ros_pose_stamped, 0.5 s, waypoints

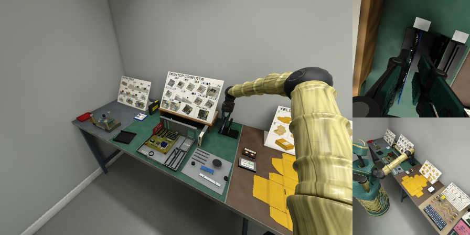R 897 -545 118, -2 -1 -100, -64 -77 2, 15. Base. Head -10 35. Camera 137 -17 728, 81 -14 -58, -17 -98 0
pose: {position: {x: 0.8970, y: -0.5450, z: 0.1180}, orientation: {x: 0.941, y: -0.339, z: -0.007, w: 0.010}}
gripper: {position: 0.0150}
base: {forward: 0.0000, left: 0.0000, turn_left: 0.000}
head: {pan: -0.174, tilt: 0.612}

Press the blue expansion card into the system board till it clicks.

pose: {position: {x: 0.8975, y: -0.5455, z: 0.1024}, orientation: {x: 0.941, y: -0.339, z: -0.004, w: 0.010}}
head: {pan: -0.172, tilt: 0.611}
